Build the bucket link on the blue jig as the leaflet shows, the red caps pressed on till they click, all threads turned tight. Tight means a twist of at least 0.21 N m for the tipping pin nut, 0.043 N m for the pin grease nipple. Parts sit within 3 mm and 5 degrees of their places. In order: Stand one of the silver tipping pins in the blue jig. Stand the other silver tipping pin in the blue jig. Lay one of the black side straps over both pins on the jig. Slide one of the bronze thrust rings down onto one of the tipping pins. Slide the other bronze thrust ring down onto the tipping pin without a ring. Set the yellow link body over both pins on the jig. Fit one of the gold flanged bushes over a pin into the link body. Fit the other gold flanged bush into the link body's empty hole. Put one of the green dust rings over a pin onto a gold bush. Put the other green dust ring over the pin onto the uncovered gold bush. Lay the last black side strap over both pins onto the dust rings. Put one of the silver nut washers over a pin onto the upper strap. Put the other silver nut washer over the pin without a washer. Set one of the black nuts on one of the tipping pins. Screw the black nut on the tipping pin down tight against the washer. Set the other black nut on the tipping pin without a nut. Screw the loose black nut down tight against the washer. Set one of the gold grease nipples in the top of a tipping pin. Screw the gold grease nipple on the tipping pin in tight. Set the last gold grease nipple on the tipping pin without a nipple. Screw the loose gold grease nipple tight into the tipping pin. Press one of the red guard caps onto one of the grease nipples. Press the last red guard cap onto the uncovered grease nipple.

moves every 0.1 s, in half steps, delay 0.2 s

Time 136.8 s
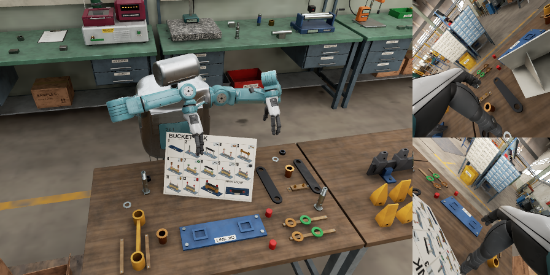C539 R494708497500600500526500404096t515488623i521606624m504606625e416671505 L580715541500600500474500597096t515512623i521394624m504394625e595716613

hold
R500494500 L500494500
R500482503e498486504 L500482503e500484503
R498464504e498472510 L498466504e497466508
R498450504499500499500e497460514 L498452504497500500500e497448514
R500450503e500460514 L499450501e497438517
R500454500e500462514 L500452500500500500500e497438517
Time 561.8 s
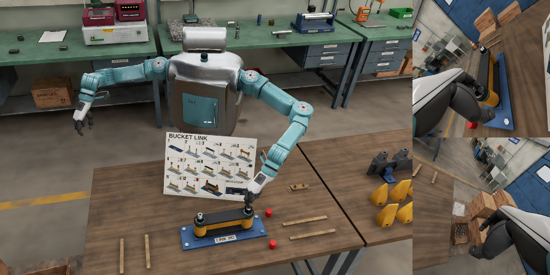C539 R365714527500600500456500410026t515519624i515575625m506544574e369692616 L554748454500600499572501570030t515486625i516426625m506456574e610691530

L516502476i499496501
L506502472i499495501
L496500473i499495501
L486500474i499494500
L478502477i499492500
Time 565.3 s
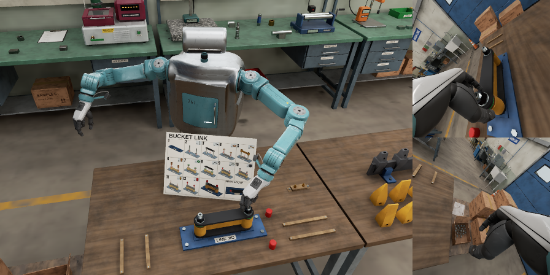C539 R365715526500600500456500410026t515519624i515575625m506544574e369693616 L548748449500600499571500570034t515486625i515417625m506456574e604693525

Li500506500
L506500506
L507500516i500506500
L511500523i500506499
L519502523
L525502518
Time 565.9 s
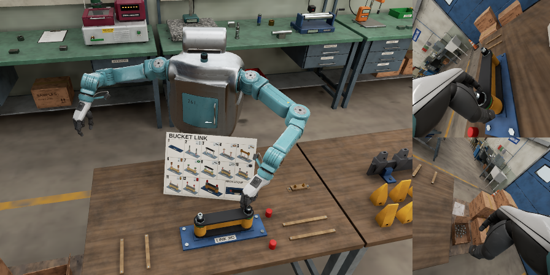C539 R365715526500600500456500410026t515519624i515575625m506544574e369693616 L549748452500600499572501570032t515486625i516420626m506456574e606692527

L529500511
L531498501i499501500e514490512
L528500492i499499500
L526500484i498497500
L519500479i499496501
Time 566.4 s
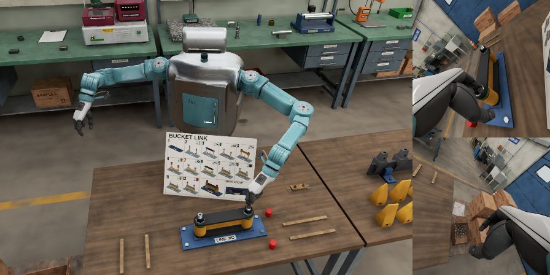C539 R365715527500600500456500410026t515519624i515575625m506544574e369693616 L555748454500600499571500570029t515486625i516426625m506456574e610691531

L509500475i499496501
L501500472i499495501
L491500470i499494500
L481500474i500493500
L474500481
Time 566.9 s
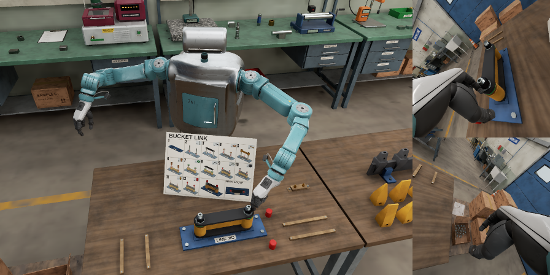C539 R365714526500600500456500410026t515519624i515575625m506544574e369693616 L558748448500600500571500570030t515486625i514424626m506456574e607692527

L471500489i501494500
L468500498
L469500508
L473500515i501500500
L480500522i501503500
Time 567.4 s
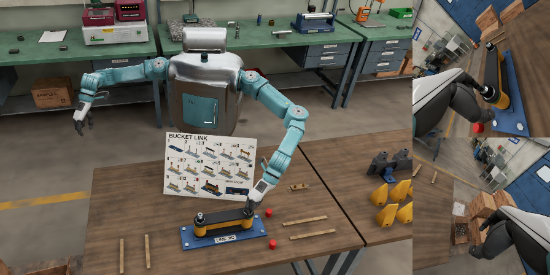C539 R365715526500600500456500410026t515519624i515575625m506544574e369693616 L551749445500600500571500570034t515486625i514416625m506456574e603693524

L491500525i501504500
L498500527
L506500527i500505500
L516500526i500506500
L525502520i500507500
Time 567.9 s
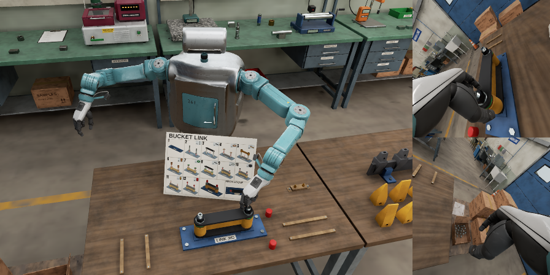C539 R365715526500600500456500410026t515519624i515575625m506544574e369693616 L549748452500600499571501570035t515486625i515416625m506456574e606692527

L531502512i500508500
L532500502
L530498491i499503500
L526500484i498500500
L517502478i498498500
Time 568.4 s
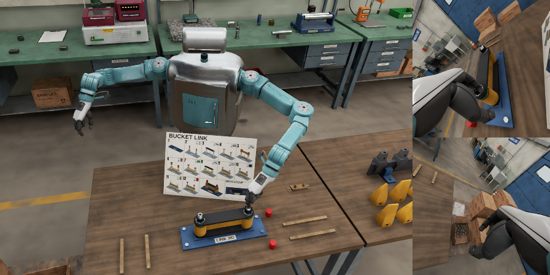C539 R365714526500600500456500410026t515519624i515575625m506544574e369693616 L555748454500600499572500570030t515486625i516425625m506456574e611691531

L509500475i500497500e486496486
L502500473i500495500
L492500472i500493500
L482502476
L474500481i500492500
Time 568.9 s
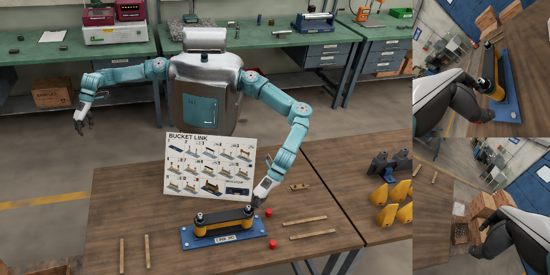C539 R365714526500600500456500410026t515519624i515575625m506544574e369693616 L558748448500600500571500570030t515486625i515426625m506456574e607692527

L468500487i500492500
L466500496
L467500506i501497500
L469500505i501500500
L472498491
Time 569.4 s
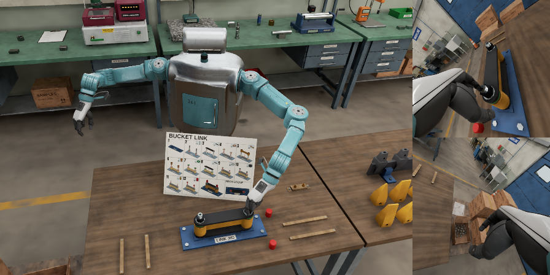C539 R365715526500600500456500410026t515519624i515575625m506544574e369693616 L551749445500600500571500570035t515486625i514415625m506456574e603692524

L479498484i500504501
hold
L497500497i500503500
hold
hold
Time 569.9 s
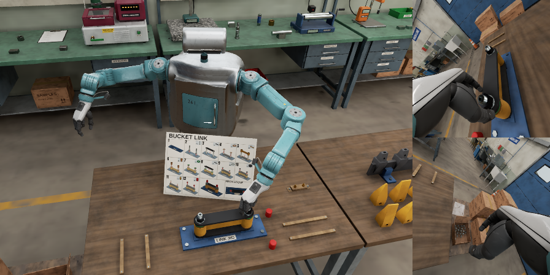C539 R365714526500600500456500410026t515519624i515575625m506544574e369693616 L547748444500600500571500570033t515486625i515420626m506456574e599693522

L500500500
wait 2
L511502509
L519502517
L512502524
L499502525
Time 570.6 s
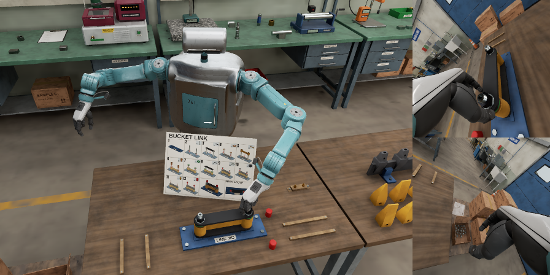C539 R365715526500600500456500410026t515519624i515575625m506544574e369693616 L549749445500600499571500570032t515486625i515420625m506456574e602693523

L497502528i500502500
L502500528
L512500527i501506500
L521500522
L528500515i500507500
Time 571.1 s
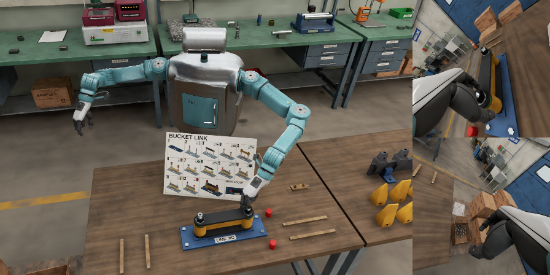C539 R365715526500600500456500410026t515519624i515575625m506544574e369693616 L549749452500600499572501570034t515486625i515416625m506456574e607692527

L531502506i499507500
L533502496
L531500487
L525500479
L515500475i499497500
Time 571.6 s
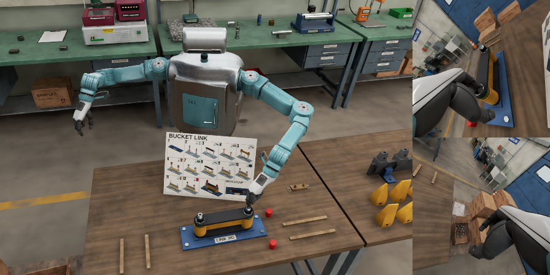C539 R365714527500600500456500410026t515519624i515575625m506544574e369693616 L556749454500600500572500570029t515486625i516426625m506456574e610692530

L505500470i499495500
L496500470i499495500e478498480
L486500474i499494500
L478500477i499492500
L471500484
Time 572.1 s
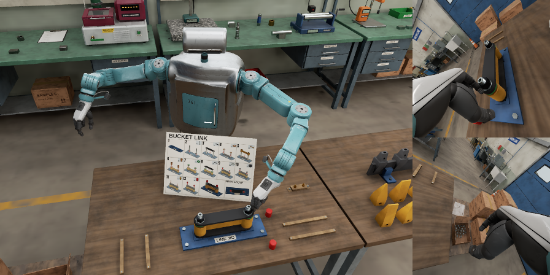C539 R365714526500600500456500410026t515519624i515575625m506544574e369693616 L558749447500600499571500570030t515486625i515426625m506456574e606692527

L468500492i500493500
L469500502
L472500508i501498500
L473498498i501502500
L475496488i501504500
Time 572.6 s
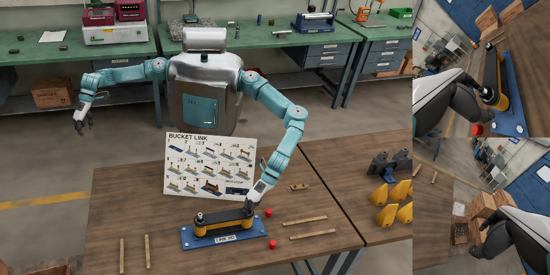C539 R365714526500600500456500410026t515519624i515575625m506544574e369693616 L550749446500600499571500570034t515486625i514417625m506456574e602692524

L483496488
L494498494
hold
hold
hold
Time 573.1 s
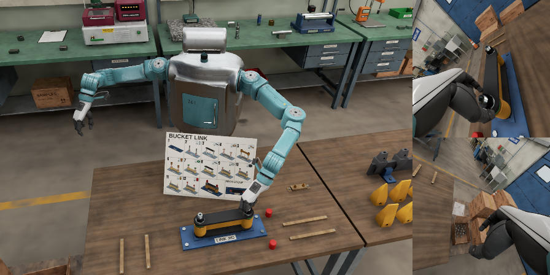C539 R365714526500600500456500410026t515519624i515575625m506544574e369693616 L547748444500600500571500570032t515486625i515420625m506456574e599692522

L501504499500498500500t500498500i500503500
L503508497500492500500t500495500i500505500
L501508499500466500500
L500504500500438500500t500498500i500502500
L500500500500422500500i500501500
L500500500500416500500t500496499i500505499
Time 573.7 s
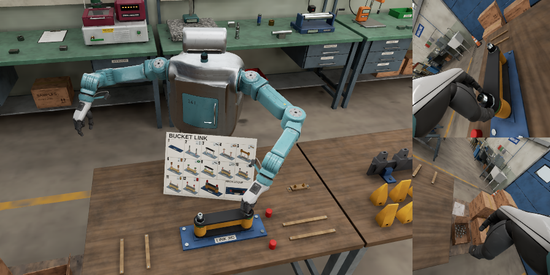C539 R365715526500600500456500410026t515519624i515575625m506544574e369693616 L547750443500600500559500581026t515482625i515425625m506456574e601692523

L500500500499410501500t500488498i501512498m500500497
L500498500499404501500t500496499i500503500m500500499
L499498499500400500500t500503501i500496501m500500501
L499500499500398500500t500505501i499494501
L500502500500396500500e415506463
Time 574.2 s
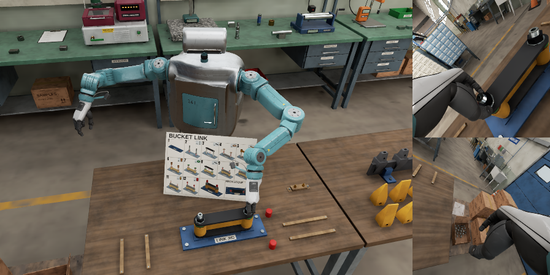C539 R365714526500600500456500410026t515519624i515575625m506544574e369693616 L547750444500600500483500599018t515477624i516430625m506457572e594693519

L500502500500396500500t500501500i500499500
L500500500501398499500t500498500i500503500
L500502503501404499500t500493499i500505499m500500499
L498500504501412499500t500497500i500502500m501500500
L498500504501438499500t500495500i500504500m501500500
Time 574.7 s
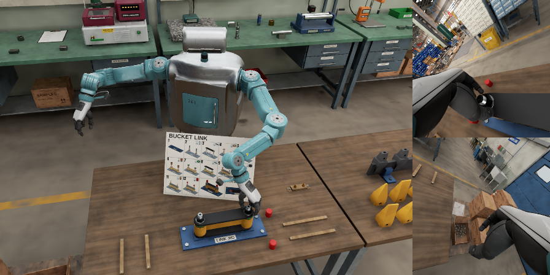C539 R365715526500600500456500410026t515519624i515575625m506544574e369692616 L547749443500600499412500547023t515480625i515427625m506456574e570695511

Lt500496500m500500501
L500502500500496500500t500496500i500504500m499500500
Lt500501500i500504500
L501502501500502500500t500501500i500504500
Lt500499500i500501500
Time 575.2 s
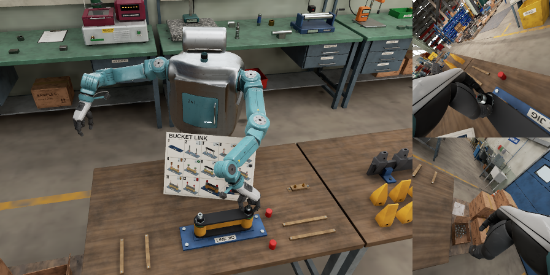C539 R365714526500600500456500410026t515519624i515575625m506544574e369692616 L547749443500600499401500513016t515475625i515431625m506457574e559695510

L500502500500502500500t501490498i501506498m500500499
Lt501482495i502513496m500500497
Lt501479494i502518495
Li502517495m500500497
Li502518495m500500497
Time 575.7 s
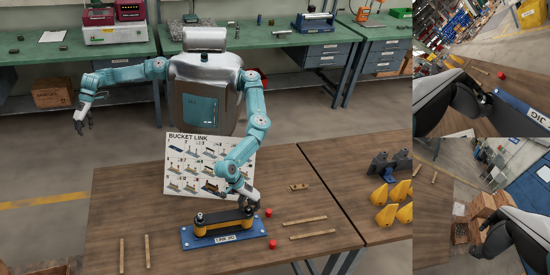C539 R365715526500600500456500410026t515519624i515575625m506544574e369692616 L547750444500600499401500514013t515473624i516434625m506457572e559695510

L500500500500508500500t502481494m500500497
L500500500500530500500m500500497
L500500500500550500500e569496506
L501500499500562500500i503518494m500500497
L501500499500566500500
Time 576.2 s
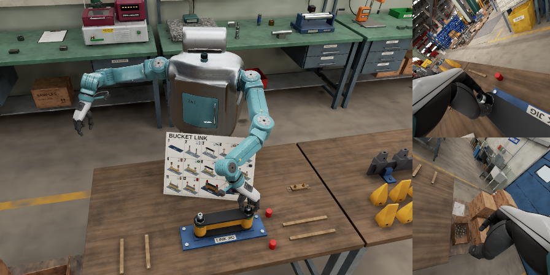C539 R365715526500600500456500410026t515519624i515575625m506544574e369692616 L547750444500600499406501533013t516473624i515434625m506456568e567695511

L501500499501566501500m500500497
L501500499501566501500
L501500499500568500500
L500500500500568500500i503517495m500499499
L500500500500568500500e555488522
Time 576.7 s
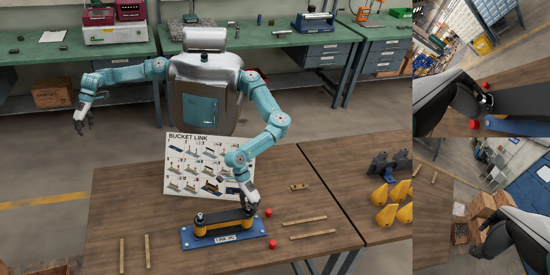C539 R365714526500600500456500410026t515519624i515575625m506544574e369693616 L547750444500600499441501580013t516474624i515434625m506456564e585694515

L501500499500564500500
L501498499500556500500
L501500499500550500500
L500500497501546501500t500481494m500499499
L501498499501546501500
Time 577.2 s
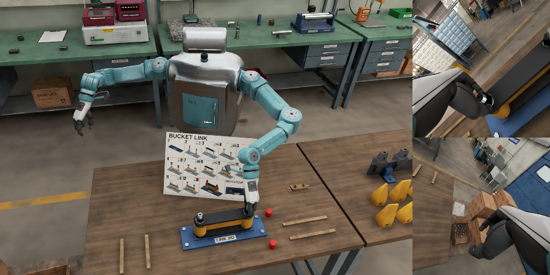C539 R365715526500600500456500410026t515519624i515575625m506544574e369693616 L547750444501600499490501600013t516473624i515434625m506456563e596693520

L501498499500546500500
L500500497500546500500
L500498497500544500500
L501498499499544501500
L501500499499546501500
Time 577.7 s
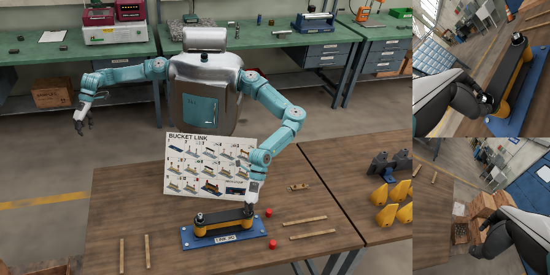C539 R365714527500600500456500410026t515519624i515575625m506544574e369693616 L547750444501600500531500595014t516473624i515434625m506455562e600692523

L501498499500546500500
L500498497501546499500
L500500497501546501500
L500500497501544501500
L500498497500544500500e478502485
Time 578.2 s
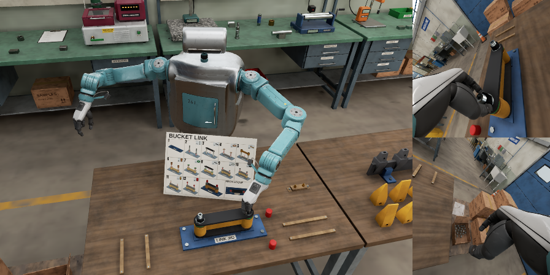C539 R365714526500600500456500410026t515519624i515575625m506544574e369693616 L547750444500600499567500574014t516473624i515434625m506455562e600693522

L499500499500546500500t499481494
L499500499500546500500
L500498500500546500500
L499498499501542499500
L499500499501534499500
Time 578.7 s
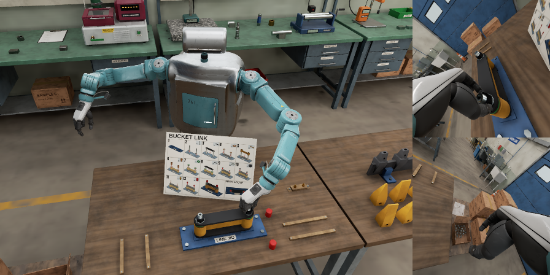C539 R365714526500600500456500410026t515519624i515575625m506544574e369693616 L547750444500600499591501542014t516473624i515434625m506455562e592695518

L499498499500522500500
L499498499500510500500
hold
hold
Lt499487497i502512497
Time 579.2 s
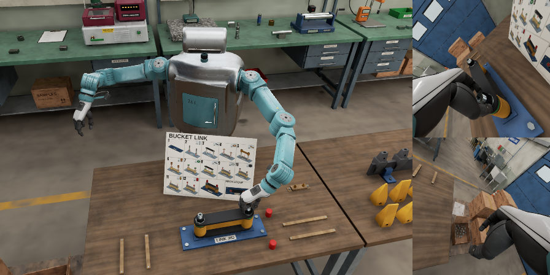C539 R365714526500600500456500410026t515519624i515575625m506544574e369693616 L547750444500600499597500525014t516473624i515434625m506455562e586695516

Lt500497499i501503499
L500500497501498499500t500501500i500499500
L501500499501490499500t500501500i500498500
L501500499500460500500t500501500i500498500
L501500499500430500500t500502500i500498500
L500500503500418500500t499505500i499495500m500501503e566480534
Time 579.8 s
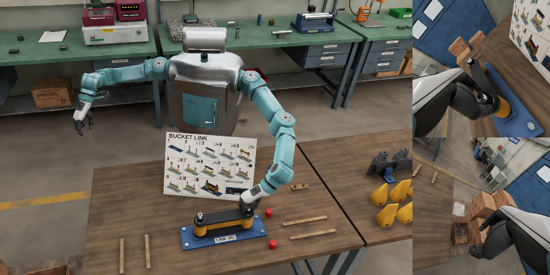C539 R365715526500600500456500410026t515519624i515575625m506544574e369693616 L547750443501600500595500531017t517476624i516432625m506455562e590695517

L499500501499418501500i499495500m500501506
L499500501500420503500i499495500
L499500501500420503500i500498500m500500506e513500507
L499500501500418503500m500500506e499520501
L500500497499412501500m500501505
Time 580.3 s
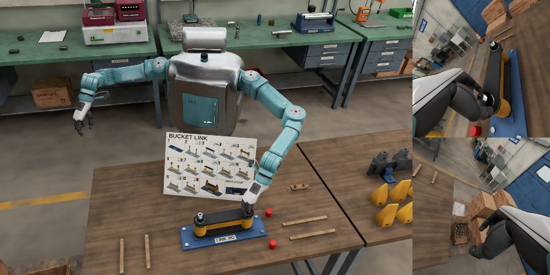C539 R365715526500600500456500410026t515519624i515575625m506544574e369693616 L547750444501600500551499586025t516480624i515426625m506456568e601692523

L500498497499406501500m500500502
L500498497499404499500m500500502
L501500499500402500500t500498500i500503500
L500500500500402500500t500495499i501505499m500500501
L501500501501412499500t500498500i500502500
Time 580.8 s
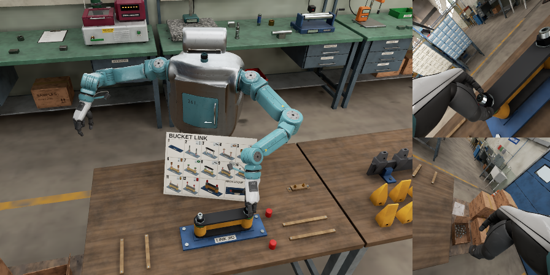C539 R365714526500600500456500410026t515519624i515575625m506544574e369693616 L547750443500600500473500596025t516481624i515425625m506456574e592696518

L499502501501446499500t500496500i500504500
Lt499497501
L501500501501498499500i499504500
L501500501501502499500t500496500i500504500
L500500500500504500500t500501500i500504500
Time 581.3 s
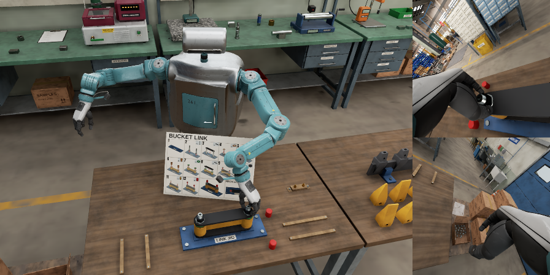C539 R365714526500600500456500410026t515519624i515575625m506544574e369693616 L547750443500600499430500571017t515476624i516431625m506456574e581698514

Li500505500
Lt500493499i500505499
Lt501485497i502511497m500500497
Lt502478494i503518494
Li503518494m500500497
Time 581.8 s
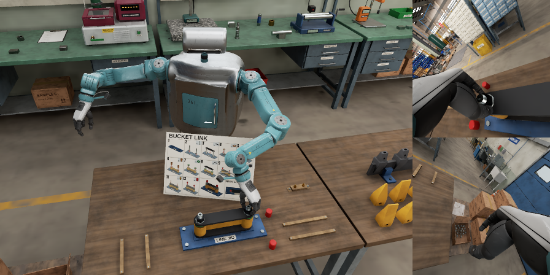C539 R365714526500600500456500410026t515519624i515575625m506544574e369693616 L547750443500600500431500573015t515475625i515434625m506456574e582698514

Lt501479494i502519494m500500497
L500500500500506500500m500500497
L500500500500514500500i503519494m500500497
L500500500500520500500e518492505
L500500500500522500500m500500497
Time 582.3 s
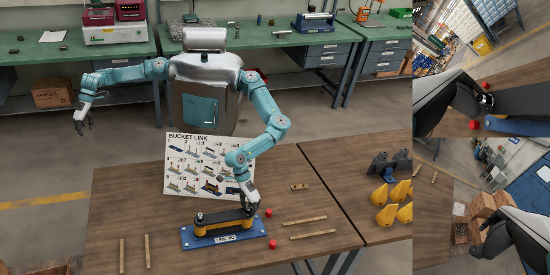C539 R365715526500600500456500410026t515519624i515575625m506544574e369693616 L547750443500600500433500575013t515474625i515434625m506456569e583698515

L501500499500524500500
L501500499500524500500
L500500500500522500500m500500497
L500500500500522500500
L501500499500524500500
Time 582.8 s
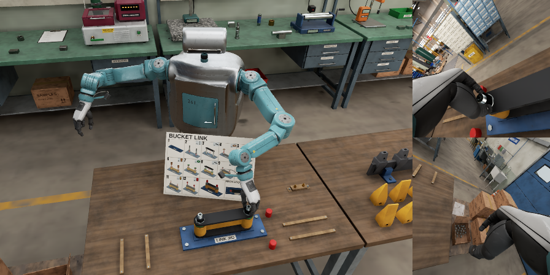C539 R365714526500600500456500410026t515519624i515575625m506544574e369693616 L547750444500600500450500587013t515474625i516435625m506456566e588697517

L501500499500524500500t502479494m500499499
L501500499500522500500
L501500499500522500500
L500500500500522500500
L500500500500522500500
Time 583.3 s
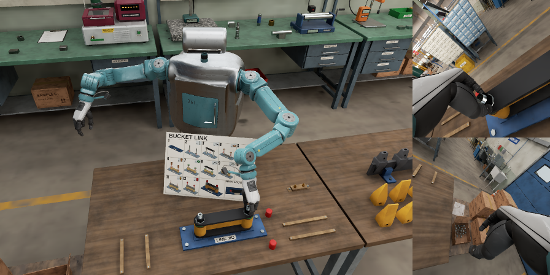C539 R365714526500600500456500410026t515519624i515575625m506544574e369693616 L547750443500600500469500595014t516474625i516435625m506455563e593696519

L501500499500524500500
L501500499500524500500
L501500499500522500500
L500500500500522500500
L500500500500522500500
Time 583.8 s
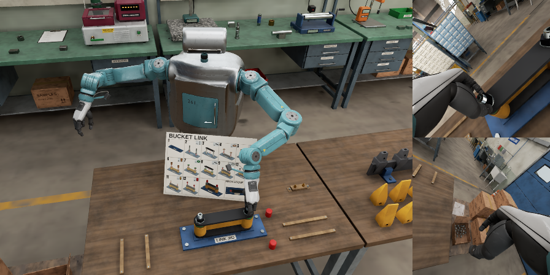C539 R365714526500600500456500410026t515519624i515575625m506544574e369693616 L547750443500600500489500599014t516474625i516435625m506455563e596696521

L501500499500524500500e511490506
L501500499500524500500
L501500499500522500500
L501500499500522500500
L501500499500522500500
